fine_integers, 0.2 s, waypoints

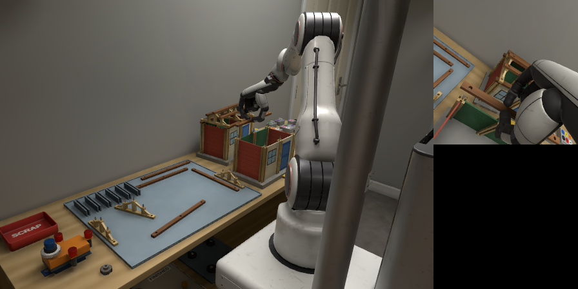R 563 -436 216, 1 0 -100, 100 2 1, 0, tips 25 52 154, 27 82 156, 9 64 89, -15 61 79, -31 59 72. Base. Camera -208 623 616, 63 -69 -36, -73 -68 4
56267,-43591,21643,21913,22462,66,0,2462,5248,15399,2653,8212,15570,883,6374,8928,-1469,6113,7922,-3130,5922,7171,0,0,0

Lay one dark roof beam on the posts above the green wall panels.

56121,-43728,20243,21969,22451,-10,20,2599,6509,14833,2853,6915,14862,885,6382,8929,-1504,6158,7888,-3030,5851,7260,-28,-33,-2
